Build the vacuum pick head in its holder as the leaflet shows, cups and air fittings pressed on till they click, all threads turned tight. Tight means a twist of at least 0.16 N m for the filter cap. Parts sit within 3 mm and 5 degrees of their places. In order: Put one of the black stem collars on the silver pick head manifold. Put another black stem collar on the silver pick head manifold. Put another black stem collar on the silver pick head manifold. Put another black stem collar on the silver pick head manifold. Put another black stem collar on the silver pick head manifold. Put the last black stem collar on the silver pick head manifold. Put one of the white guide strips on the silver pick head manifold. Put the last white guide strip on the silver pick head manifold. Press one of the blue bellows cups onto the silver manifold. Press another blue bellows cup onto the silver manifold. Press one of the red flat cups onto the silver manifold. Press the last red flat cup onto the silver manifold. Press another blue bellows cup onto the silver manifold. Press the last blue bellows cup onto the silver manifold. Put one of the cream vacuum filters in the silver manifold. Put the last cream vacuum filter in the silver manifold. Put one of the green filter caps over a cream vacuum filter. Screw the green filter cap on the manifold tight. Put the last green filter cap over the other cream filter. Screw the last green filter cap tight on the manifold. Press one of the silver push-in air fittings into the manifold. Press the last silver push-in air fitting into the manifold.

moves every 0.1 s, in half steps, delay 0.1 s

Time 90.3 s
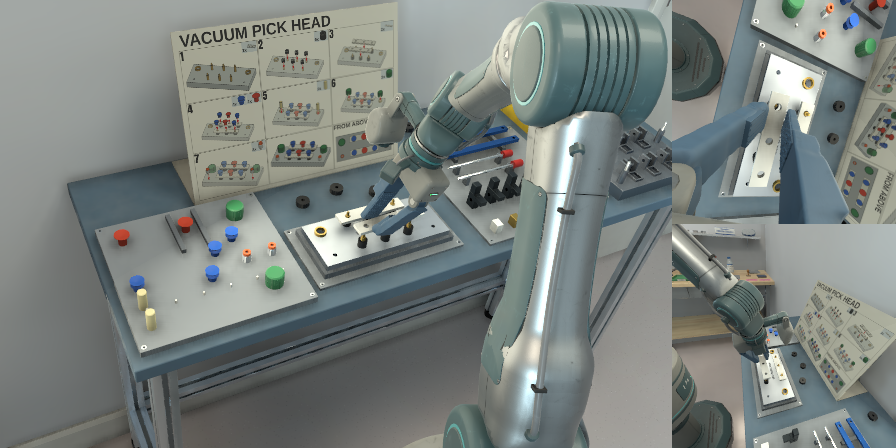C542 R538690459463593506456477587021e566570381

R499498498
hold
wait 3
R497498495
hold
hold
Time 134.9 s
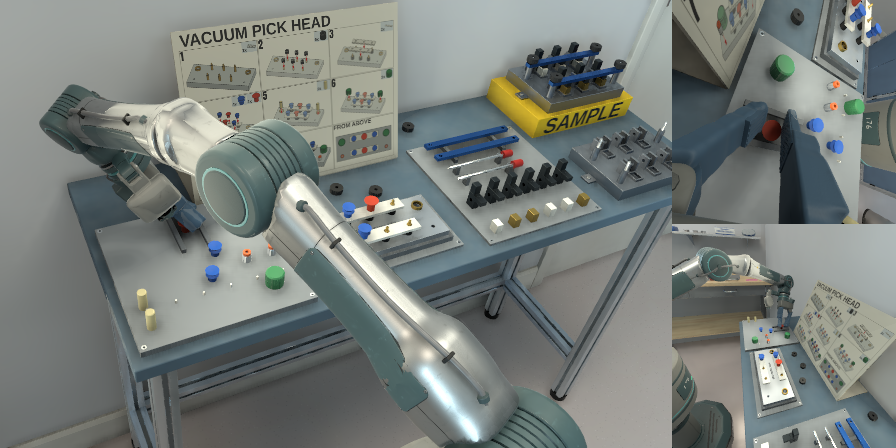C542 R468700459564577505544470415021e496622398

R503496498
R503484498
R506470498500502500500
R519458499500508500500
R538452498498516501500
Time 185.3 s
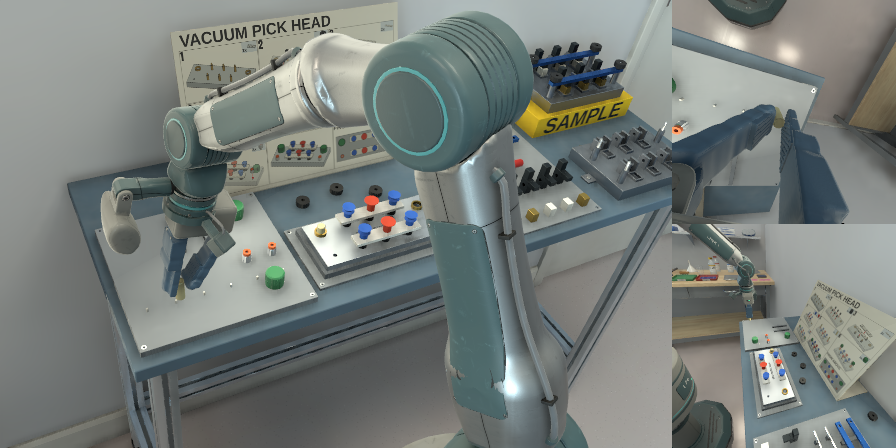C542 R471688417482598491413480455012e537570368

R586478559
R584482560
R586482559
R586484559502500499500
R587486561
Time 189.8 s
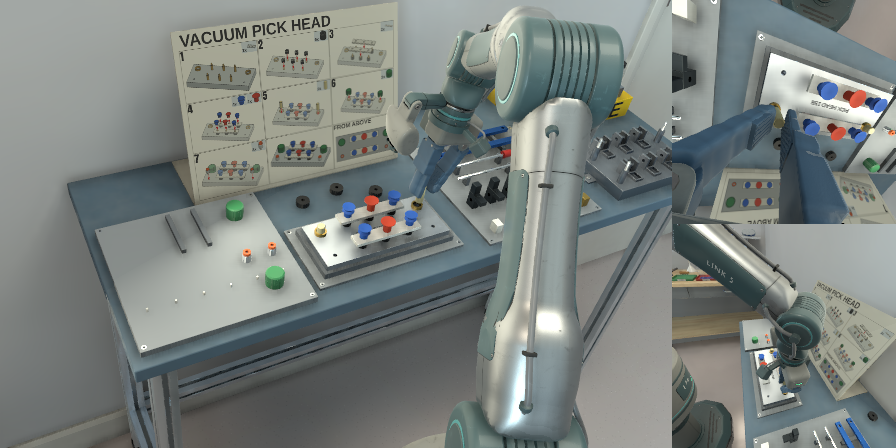C542 R560692481482598491413480455012e570584403

hold
R499502498
hold
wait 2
R500500500
R500502500500502500500
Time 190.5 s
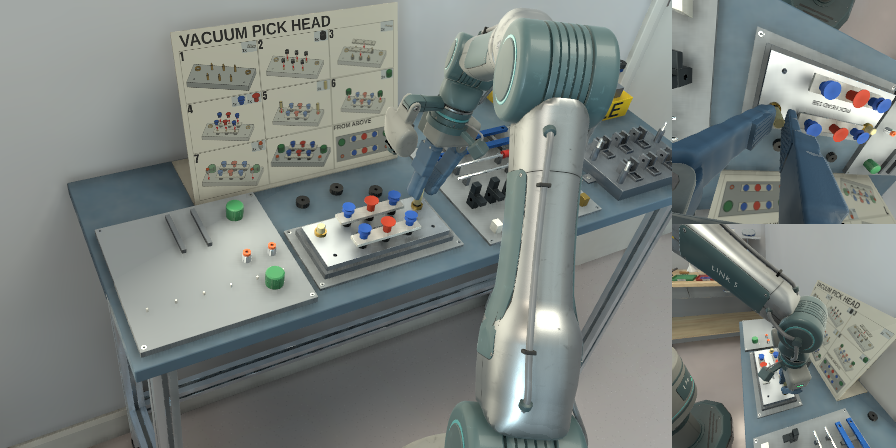C542 R560694482481598490413479455012e570586404

R500506497
R500508497
hold
R498500497
hold
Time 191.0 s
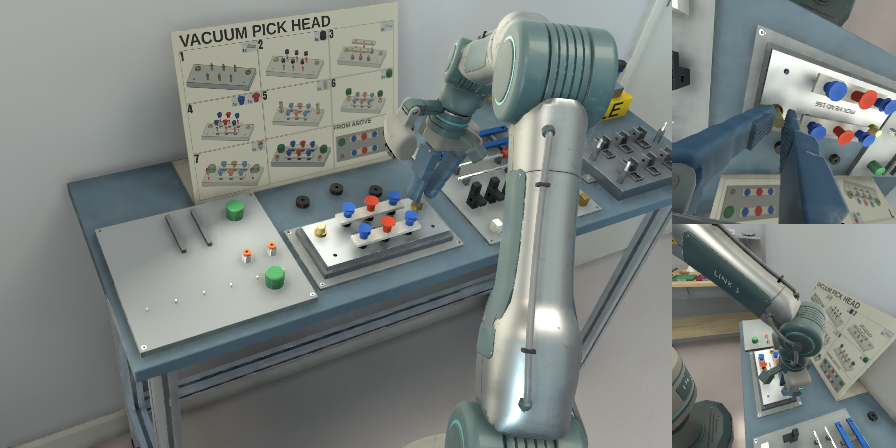C542 R560696482481598489413479456012e570586405

hold
R500508497
R500516497
R499516498
R499510498
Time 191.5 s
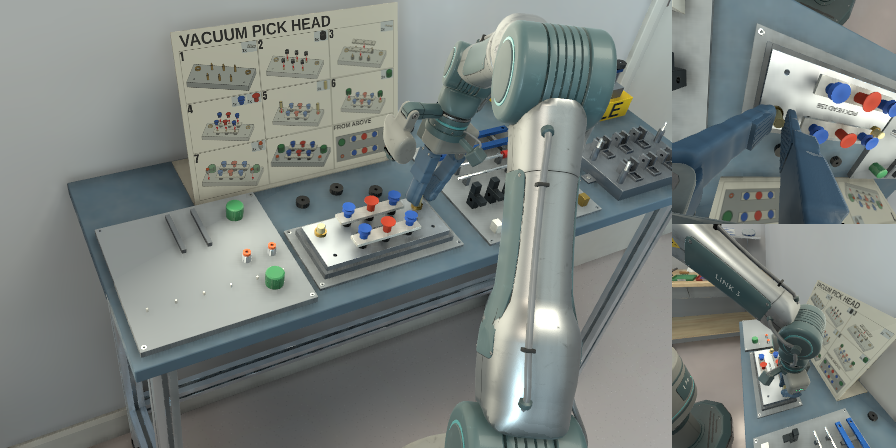C542 R560698482481598489413479456012e570587406

hold
R500500497
hold
hold
R498498497
hold
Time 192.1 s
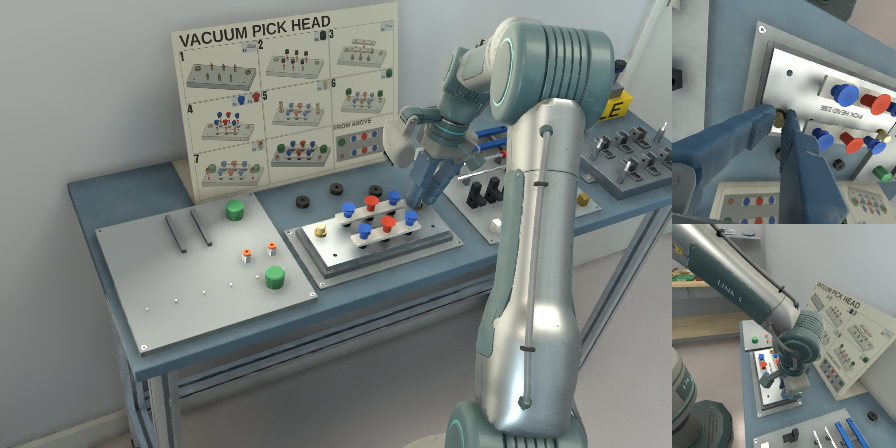C542 R560700482481598490413479456012e570588406

hold
hold
R500498497500500500525
hold
hold
hold
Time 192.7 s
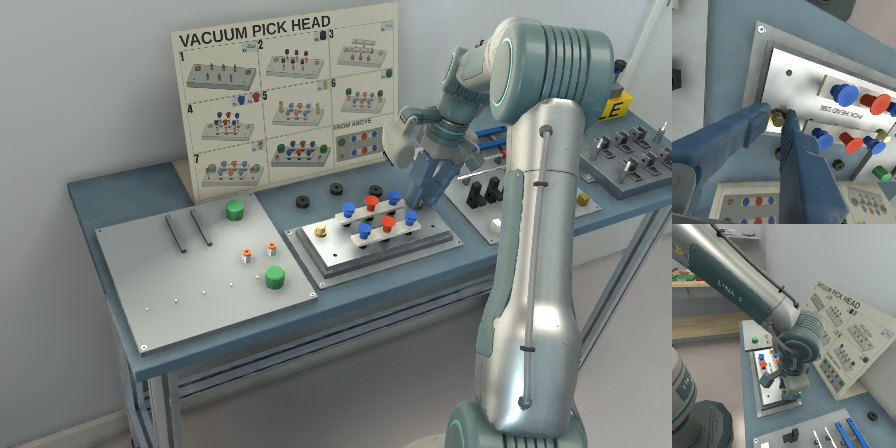C542 R560700482481598489413479456037e570588407

hold
hold
R499496498
R498492497
R498484497
R498474497
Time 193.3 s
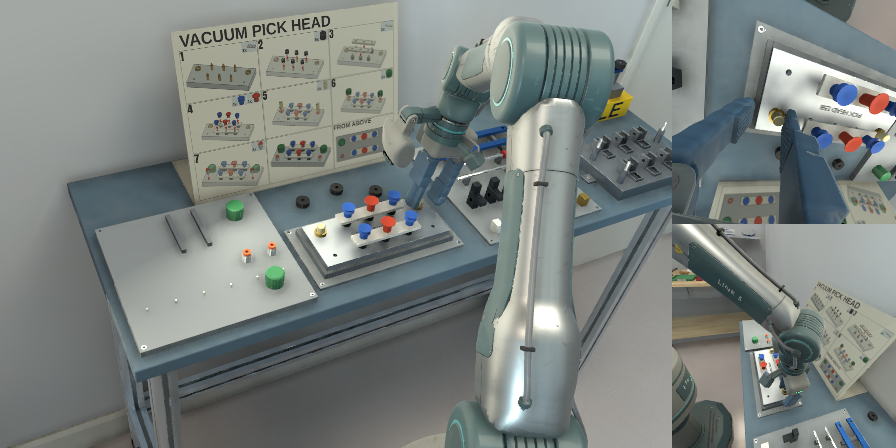C542 R559698482481598489413479456037e570587406

R495460496502494499500
R488446494503486498500
R466444490502478496500
R435452485502468496500
R413466481504462495500
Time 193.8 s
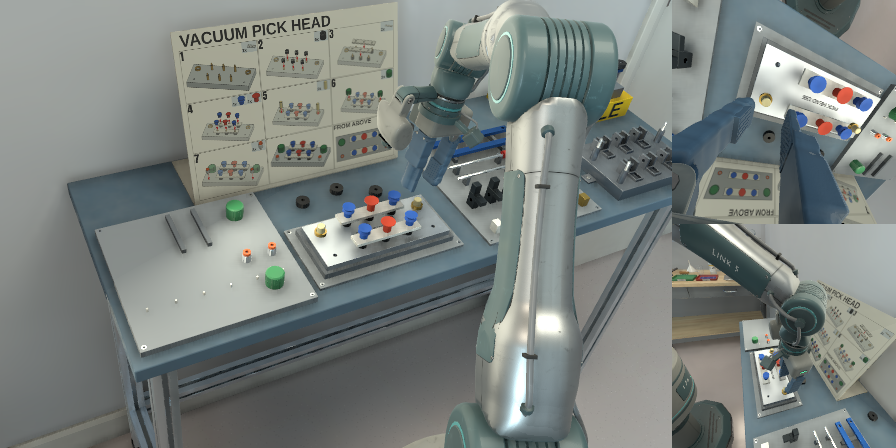C542 R552686480485598489421482441037e565583401

R406478478505462494500
R405486479504464495500
R405492479505464497500
R405498479506462498500
R403502478506462498500
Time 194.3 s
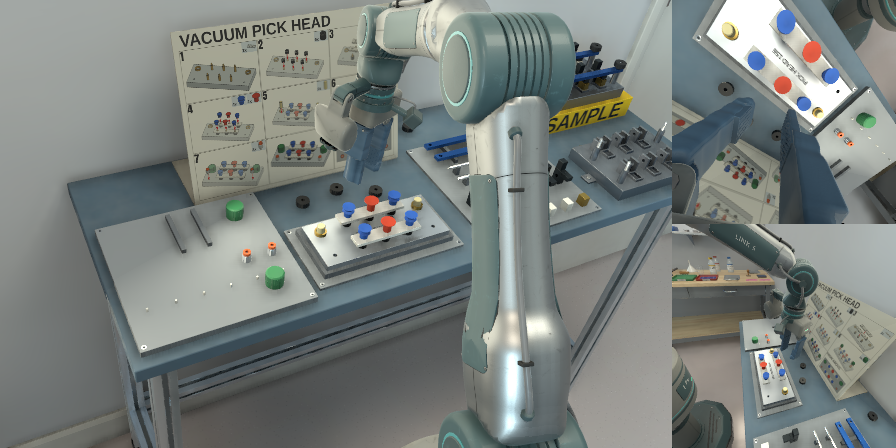C542 R526683475494599490446489416037e552581397

R402504479506462498500
R403508480506462498500
R405510479506462498500
R405512479507464500500
R408516481507464500500
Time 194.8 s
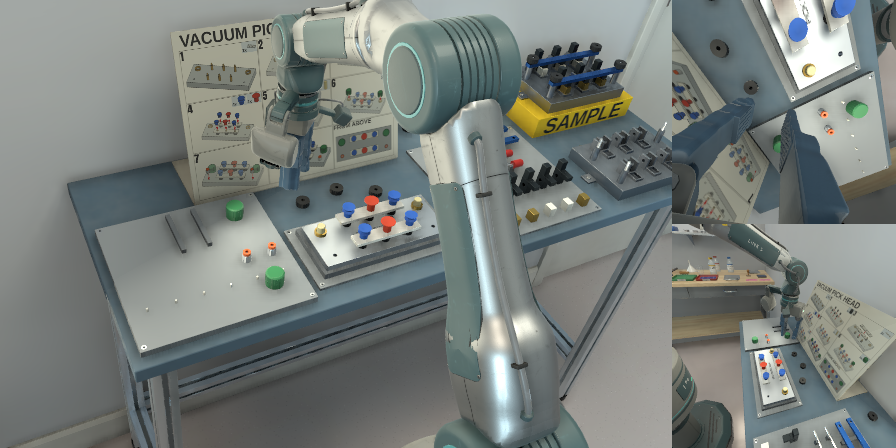C542 R499686470500600495480495402037e539584395

R420520483507462500500
R436520486506466501500
R454520491505474504500
R474518494504482502500
R489516495
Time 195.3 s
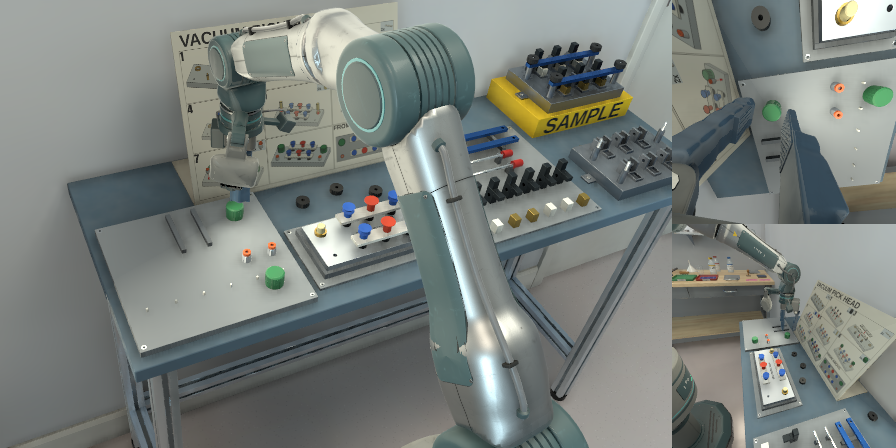C542 R483692467501600500508500400037e530587395

R496512498
R502506499
R502500499
R502498499
hold
hold
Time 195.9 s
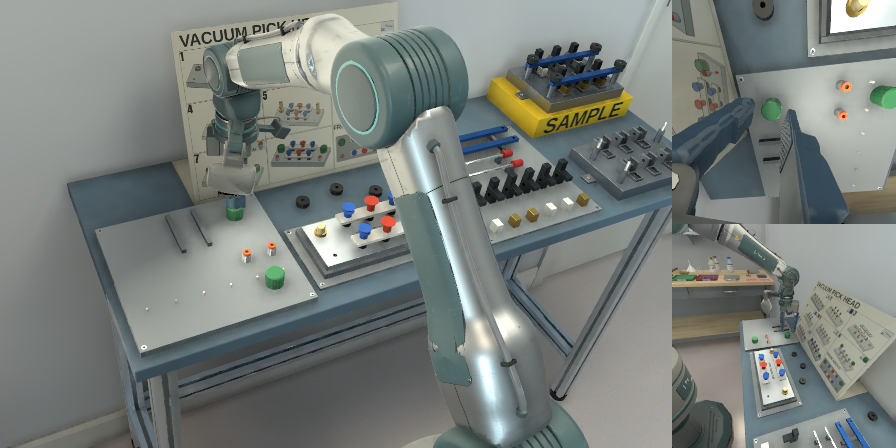C542 R482695467500600500508500400037e530588395

hold
hold
hold
R503496500
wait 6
R499508498
R498518497
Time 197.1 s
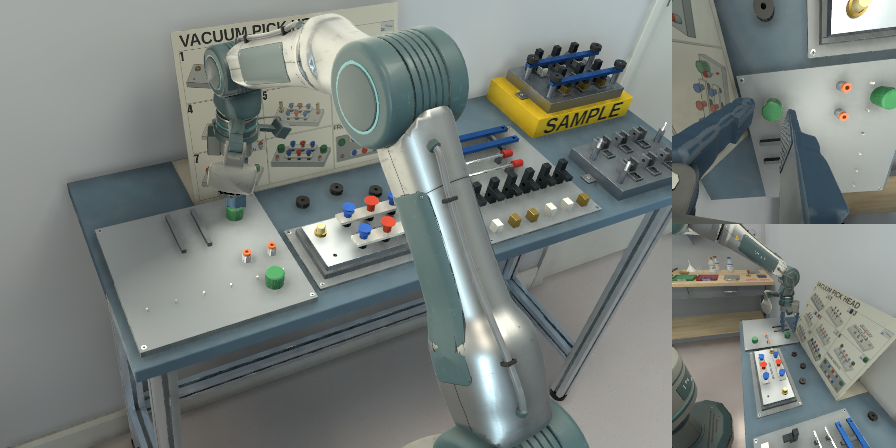C542 R483695467500600500508500400037e530588396

R499524498
R502524499
R502520499
R502514499500500503500
R500508500
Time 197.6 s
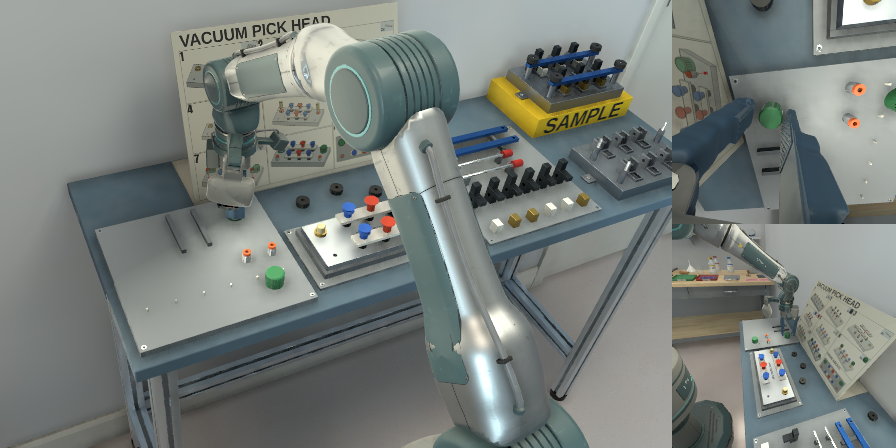C542 R482702467500600500508500400037e528590398

R501506502
hold
hold
hold
R502496499502500499486
hold
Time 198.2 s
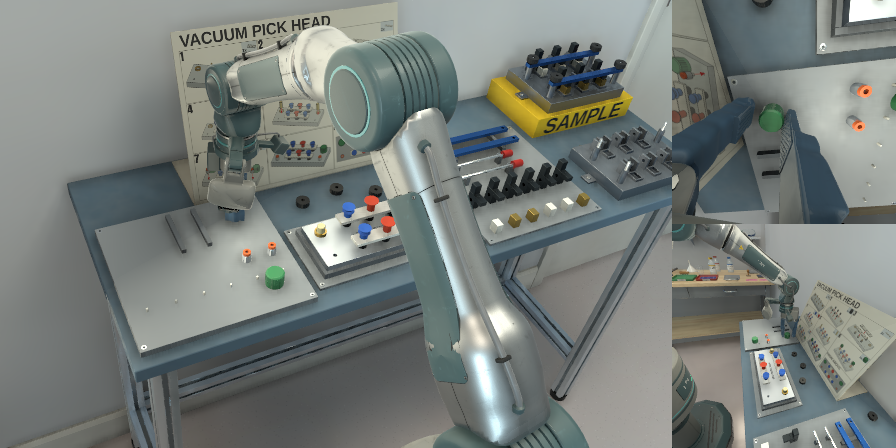C542 R482703468499600500508500400037e528591398

R500498497500500500500
hold
R502498499
R502498499500500500494
R502492499
R502480499
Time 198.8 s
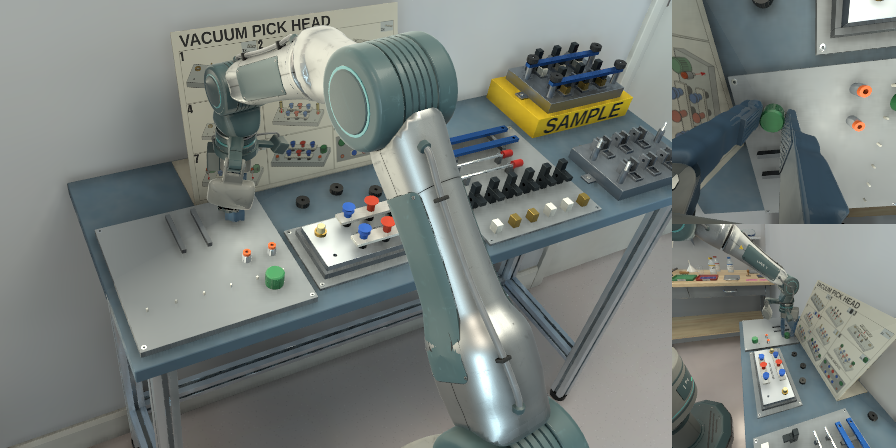C542 R482703468500600500508500400028e528591398

R508462497500492500500
R520448493500478500500
R539446490500462500500
R560452487500448500500
R573464485500438500500
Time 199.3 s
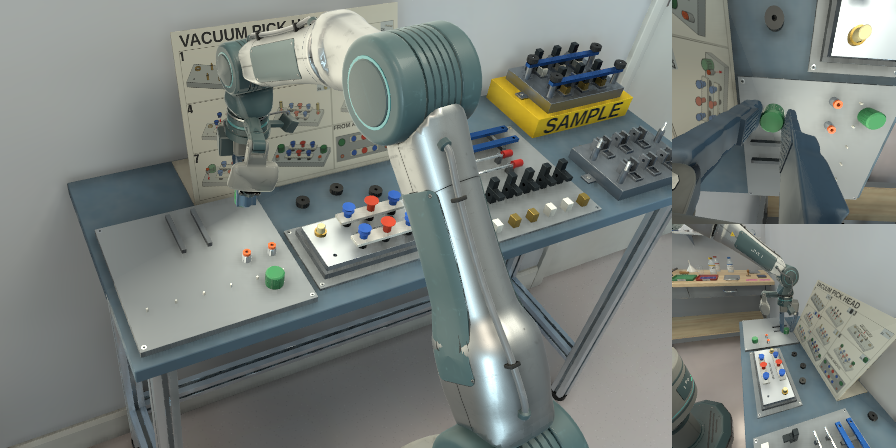C542 R490691466499600500535501406028e535583393

R579474483499436498500
R578482482499436498500
R578488482499438498500
R581496482499438498500
R579502483499436498500
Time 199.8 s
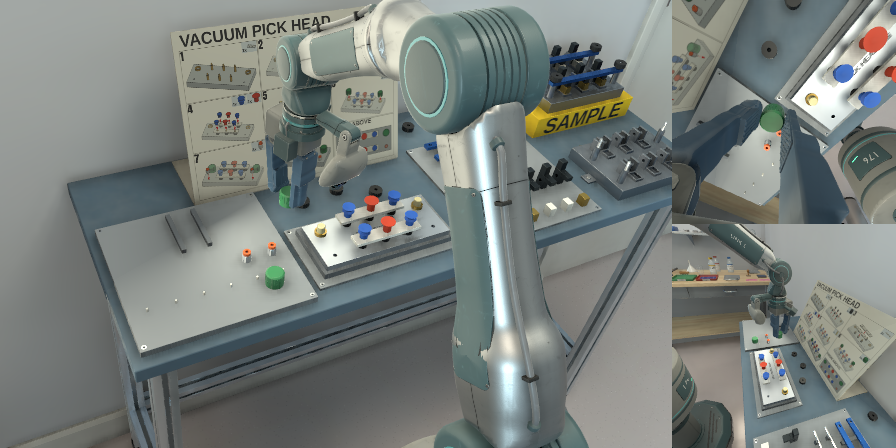C542 R511687462499600499582500443028e546576386

R566510485499442498500
R546516489502454499500
R529520492502470499500
R514518495
R503512498
